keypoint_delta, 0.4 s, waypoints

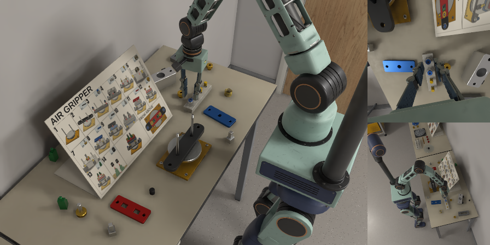R 38 972 1091, 0 100 0, -92 0 39, 31. Base. Camera 1054, 1 72 69, 100 -1 0

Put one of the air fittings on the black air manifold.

R500526499 B500500500
